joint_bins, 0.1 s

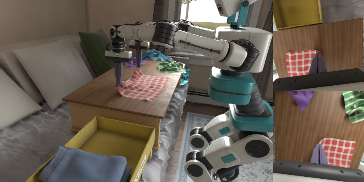R joints 101 18 -101 54 -77 90 -56, 603 -163 832, 0 0 -100, -100 -2 0, 2. L joints 106 22 -110 59 110 -86 125, 595 187 831, 1 0 -100, 100 2 1, 2. Torso joints 202. Base. Camera 193 1060 1184, 30 -87 -39, -94 -33 2

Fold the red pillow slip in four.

132 135 129 142 129 129 135 0 133 133 128 140 127 128 136 8 128 128 128 128
